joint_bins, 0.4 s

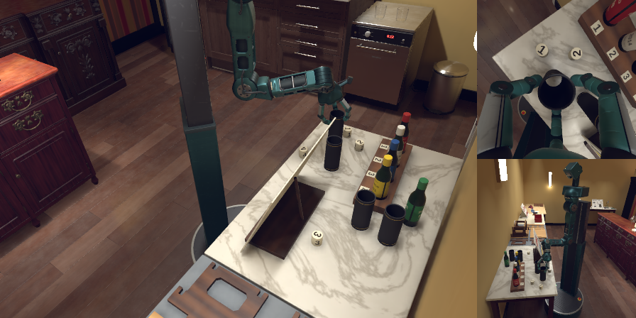R joints 21 -8 112 45 -87 87, 414 -28 140, 33 -3 -94, -32 -94 -9, 53, tips 0 -35 152, 30 17 152, -30 18 152. Torso joints 830. Base. Camera -140 -1142 946, 10 76 -64, 98 -19 -7

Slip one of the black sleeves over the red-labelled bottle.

130 160 154 128 90 174 67 128 128 128 128 128 128 128 128 128 128 128 128 128
